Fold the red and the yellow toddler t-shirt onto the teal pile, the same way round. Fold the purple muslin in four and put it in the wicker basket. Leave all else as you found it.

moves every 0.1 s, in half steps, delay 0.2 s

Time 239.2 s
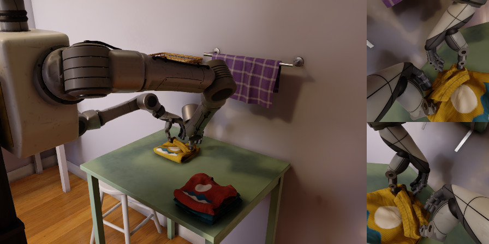C521 R509653572498599512528489595043t514521634i525579636m506580635r489578632e521555471 L491653588511599500409510461043t514479634i525419635m507421635r489423632e385614539

R500496498 L498496500502500498500
R500498498502500498500 L498496500
hold
L500496498502500500500
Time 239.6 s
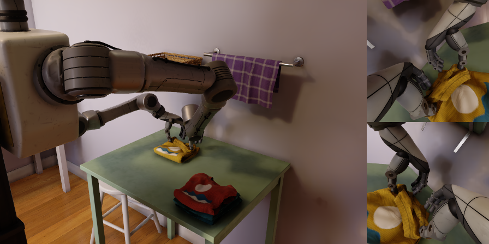C521 R510653572499599513528488595044t514521634i525581635m506580635r489581632e521555470 L491653588512599500409511461044t514479634i525419635m507419635r489419632e385614539

R500496500
L498498498
hold
hold
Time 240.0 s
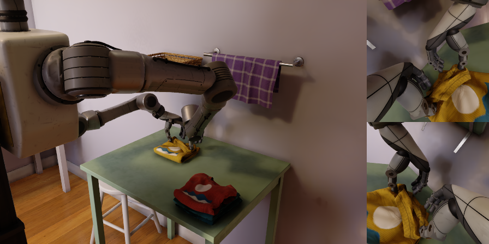C521 R510653572499599514528487595044t514521634i525581635m506580635r489581632e521556470 L491653589513599501409512461044t514479634i525419635m507419635r489419632e385614539

R498486496504500498500 L498486498504500496500
R499474494509500493500 L496472498509500493500
R499462490515500486500 L494460497515500486500
R494456487518500484500e516502478 L489456493516500484500
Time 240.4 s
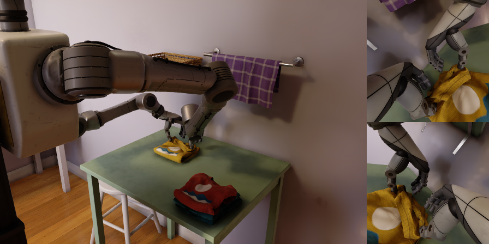C521 R510651572501599516528485595044t514521634i525581635m506581635r489581632e522555470 L491651589515599503409515461044t514479634i525419635m507419635r489419632e384614539

R481460478509500491500e513484487 L478462482511500493500
R470470469498500498500e510470495 L467472471502500504500
R466482462492500501500e508470497 L460482464497500506500
R463490458492500503500e506474499 L459490460495498507500
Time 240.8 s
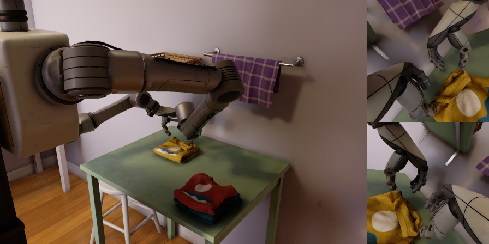C521 R509643570509597524527474593044t514521634i525581635m506581635r489581632e526554465 L489643587522597512411525463044t514479634i525419635m507419635r489419632e379618536

R461494458490500505500 L461494458495498509500
R461496458489500505500 L461496458493500511500
R461504460485500508500 L461504460489500513500
R464510462483502510500 L464512462486500518500
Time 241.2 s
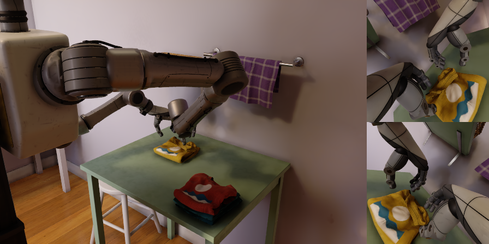C521 R500641560506598518527481594044t514521634i525581635m506581635r489581632e527547464 L479641578516598509410518461044t514479634i525419635m507419635r489419632e373622533

R468514469483500510500 L470516467486500516500
R475516475485500508500e492486515 L477514472489500513500
R480514480489500507500e492490515 L483514478491500511500
R486508485492500505500 L488510483495500509500
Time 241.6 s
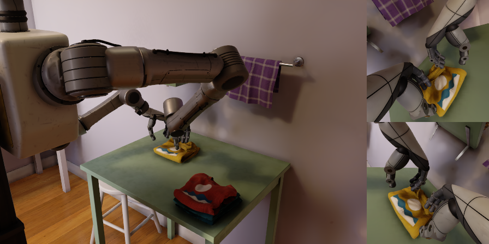C521 R493643553501600508529492596044t514521634i525581635m506581635r489581632e527544465 L472643571507600502409507460044t514479634i525419635m507419635r489419632e370624531

R493504491 L493506491496500504500
hold
hold
hold
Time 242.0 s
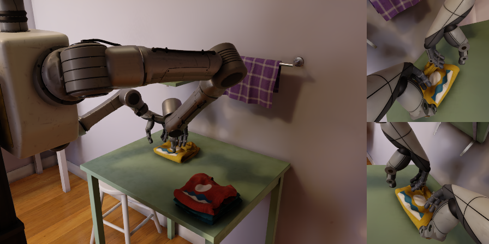C521 R490646550497600502529499596044t514521634i525581635m506581635r489581632e526542466 L470646568501600497408500460044t514479634i525419635m507419635r489419632e370624530

R500508500 L498506500
R500516502500498498500 L498516500502500500500
R500526502500496496500 L498526500504498502500
R502532504500496496500 L498534500504496502500e495502494
R502538502 L500536500504496502500
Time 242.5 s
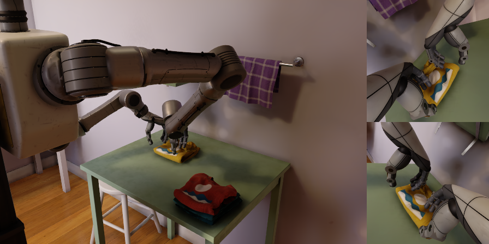C521 R491648550498600501528499596044t514521634i525581635m506581635r489581632e526544467 L470648568501600498408500460044t514479634i525419635m507419635r489419632e370624529

R502538502500498498500 L500536502
R500534500500498498500e487526511 L500534500502498500500
R500528500e489522509 L498528498
R500520500e492518505 L498520498
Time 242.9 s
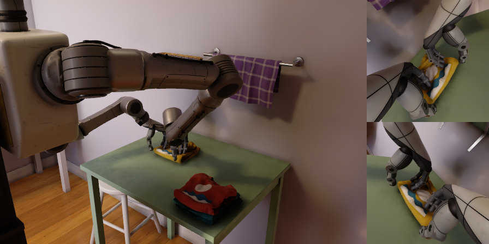C521 R491657551500600501526500597044t514521634i525581635m506581635r489581632e524551468 L470656569499600500409499458044t514479634i525419635m507419635r489419632e369625528

R500514498e496516500 L500514498
Re496512502 Lm500500501
R500504498 L498506500
Ri499500501m500501500
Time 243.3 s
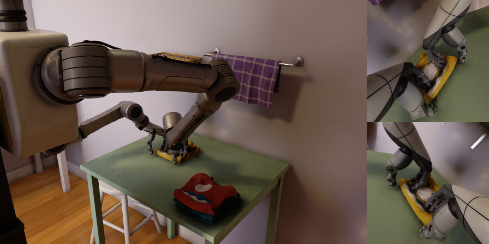C521 R491660551500600501525499597043t514521634i525580635m506580635r489581631e523554469 L470660569500600501410500457043t514479634i525420635m506420634r489419631e368626526

R500504498
hold
Rt500503500i500498500m501499501r500497500 Lt500498500i500501500m500502500r500503500
Rt501505500i500494500m500496501r500495500 Lt501495500i500504500m500504500r500505500
R502504500r500495500 L498504500r500505500
Rt501504500i500494500m500495500r500495500 L498504500t501496500i500504500m500504500r500505500
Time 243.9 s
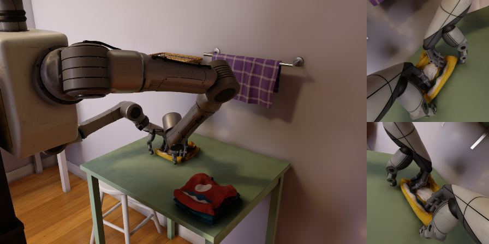C521 R491660551500600501525499597042t514521634i525580636m506580635r489581631e523554468 L470660569500600501410501457042t514479634i525420635m506420635r489420631e368626526

R500504496t501504500i500493500m500495500r500495500 Lt501496500i500504500m500504500r500505500
Ri500493499m500495500r500494500 Lr500505500
Rt501504500i500493499m500495500r500494500 Lt501497500i500504500m500504500r500505500
Rt501504500i500493499m500495500r500494500 Lt501497500i500504500r500505500
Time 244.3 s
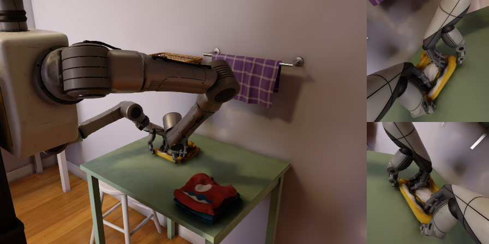C521 R492660552500600502525499597032t515527634i525574636m506574635r489574632e523554468 L470660569500600501410501457033t515474634i525424635m506424635r489427631e368626526

Ri500495500m500495500r500494500 Lt501497500i500504500m500504500r500506500
Rt501504500i500495500m500495500r500494500 Lt501496500i500504500r500506500
Rt501504500i499494500m500495500r500494500 Li500505500m500504501r500506500
Rt501504500i499493499m500495500r500494500 Lt501496500i500505500m500504501r500506500
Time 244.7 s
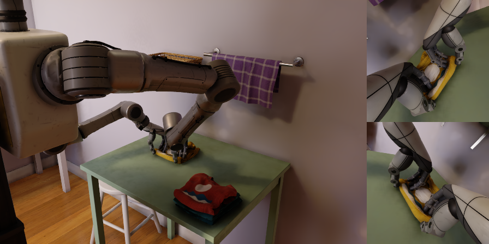C521 R491660552500600501525499597022t515531634i525568636m506569635r489567632e523554469 L470660569500600501410501457026t515470634i525427635m506428635r489433632e368626526

Rt501504500i499492499m500495500r500494499 Li500506500m500504500r500506500
Rt501505500i500493499m500495500r500493499 Lt501496500i499506500m500505500r500506499
Rt501505500i500493499m500495500r500494499 Li499507500m500505500r500506499
Rt501506500i500499499m500495500r500495500 Lt501496500i499508499m500505500r500506500
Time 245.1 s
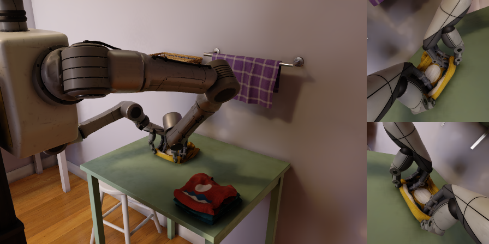C521 R491660552500600501525499597013t516534634i525564636m506563635r489560632e523554469 L470660569500600501410501457019t516466634i526430636m507431635r489440632e368626526

Rt501506500m500494500r500495500 Lt501496500i500503499m500506500
Rt501507499m500494499 Lt501496500m500506500r500503500
Rt501505499i499497500m500498499r500500499 Lt501495500m500506499
Rt502517494i498490497m500494497r500500499 Lt501495500m500504499
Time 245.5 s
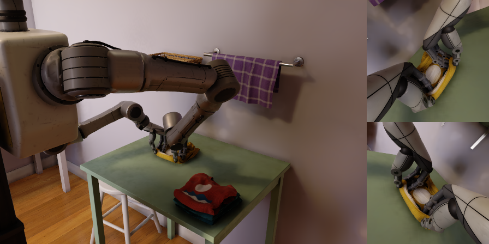C521 R491660552500600501525499597008t516537635i526562636m507560636r489554632e523554469 L470660569501600501410501457011t516463634i525435636m507437636r489447632e368626526

Rt503527489i497485494m499491495 Lt501494500m500501499
Rt504532486i497482493m499489495 Lt501493499
Rt504531486i497483493 Lt501492499
Rt504531486 Lt501495498i499503499r500494500
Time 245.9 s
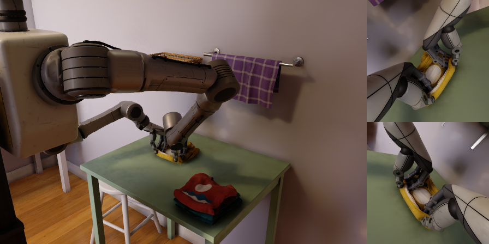C521 R491660552500600501525499597004t517540635i525560635m507559636r489554632e523554469 L470660569500600501410501457008t517460635i525434636m507439636r489448632e369626526

Rt504531486 Lt502485494i498509497m499506498r500495500
Rt504531486 Lt503474489i498515495m499509496
Rt504531486r500498500 Lt504469485i497518493m499511495
Rt504531486 L498506500t504470486
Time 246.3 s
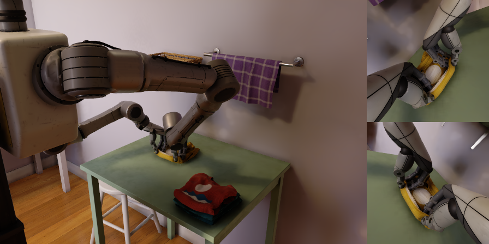C521 R491660552500600501525499597003t517540634i525560635m507559636r489554632e523554469 L470660569500600501410500457003t517456634i525435635m506438636r489444632e368626526

R502504498t504531486 L498506502t503471486
R504506498t504531486 Lt503471487
R504506498t504531486 Lt503471486
R504504500t504531486 L498506504t503471486
Rt504531486 Lt503471486
Rt504531486 L498506504t503471486
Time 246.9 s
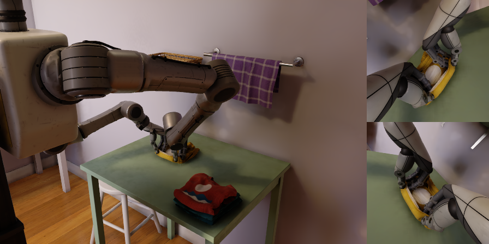C521 R491660552500600501525499597003t517540635i525560635m507559636r488554632e523554469 L470660569500600500410500457002t518455634i524436635m506438636r489444632e369626526

R504504500t504531486 Lt503471486
R506504499t504531486 L498506504t503471486
Rt504531486 Lt503471486
R504506500t504531486 L498506504t503471486
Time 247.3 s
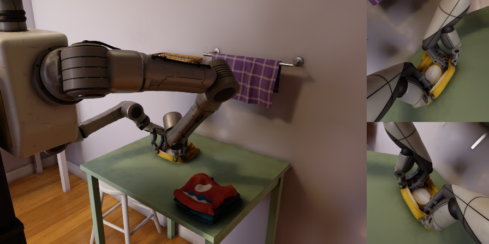C521 R492660552500600501525499597003t517540635i525560635m507559636r488554632e522554469 L471660569500600500410500457002t518455634i524436635m506438635r489444632e369625527

R504506500t504531486 Lt503471486
R504504500t504531486 L498506504t503471486
R506504499t504531486 Lt503471486
Rt504531486 Lt503471486
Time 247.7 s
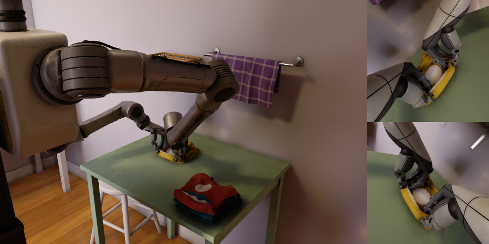C521 R492660553500600501525499597003t517540635i525560635m507559636r488554632e522554469 L471660570500600500410500457002t518455634i524436635m506438636r489444632e369625527

Rt504531486 Lt503471486
Rt504531486 Lt503471486
Rt504531486 L498506502t503471486
Rt504531486 Lt503471486
Rt504531486 Lt503471486
Rt504531486 Lt503471486
Rt504531486 Lt503471486
R504502498t504531486 L496502502t503471486
R504490498t504531486 L498490502t503471486
R504476500t504531486 L498476504t503471486
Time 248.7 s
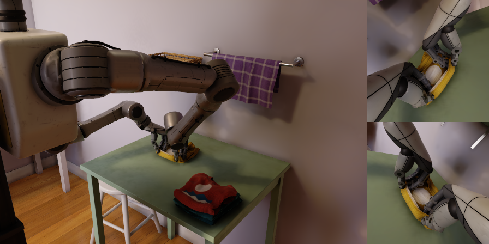C521 R492660553500600501525499597003t517540635i525560635m507559636r488554632e522554469 L471660570500600500410500457002t518455634i524436635m506438636r489444632e370625527

R502458500t504531486 L498458502t503471486
R500444498t504531486 L498444500t503471486
R500438496t504531486e505442506 L498438498t503471486
R498440496t504531486e501442508 L498440496t503471486
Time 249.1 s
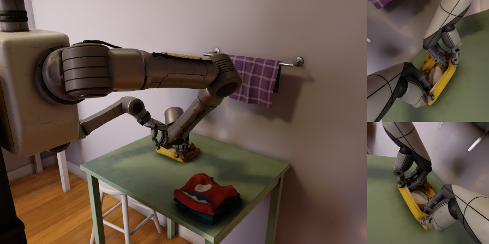C521 R493654553500600501526499597003t517540634i525560635m507559636r488553632e523550469 L471654571500600500410500457002t518455634i524436635m506438636r489443632e370625528

R493442495t504531487e502446502 L495442494t503471486
R491442489t504531486e504452496 L491442491t503471486e517494504
R490444485t504531486m499488494 L488444485t503471486e518500496
R488444483t504531486i497483493 L488444481t503471486e518498496
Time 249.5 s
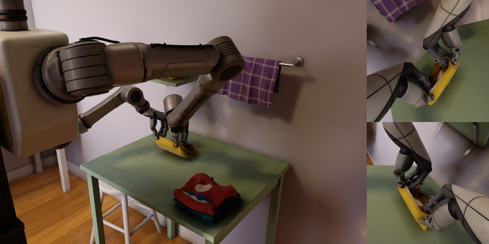C521 R492643553500600501526499597003t517541634i525560635m507559636r488553632e525538469 L471643570500600501410500457002t518455634i524436635m506438636r489443632e372622531

R486444481t504531486 L486444483t503471486e518496498
R484446484t504531486 L486446483t503471486e518496500
R486454485t504531486 L486454485t503471486e518496500
R488464485t504531486 L489462487t503471486e514496500
